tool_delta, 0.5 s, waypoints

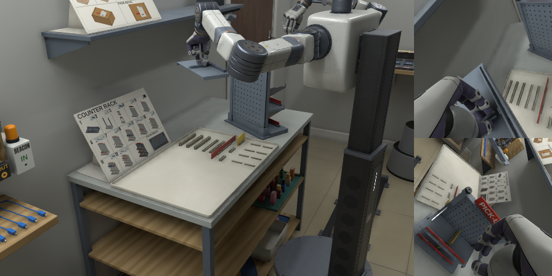R 411 323 2010, -13 98 15, -78 -1 -63, 13, tips 15 32 124, 23 61 125, 6 61 125, -10 40 66, -22 39 59. L -20 346 1505, 3 100 0, 35 -1 -94, 5, tips 16 -35 124, 24 -56 125, 4 -55 124, -10 -43 56, -20 -38 54. Base. Camera 791, -1 40 92, 100 2 0

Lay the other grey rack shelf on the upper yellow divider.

R501500501501500499501t500500500i500500500m500500500r500500499l500500500 L499500500500500501495t506464482i496520490m501513493r500500500l501500500 B505475504
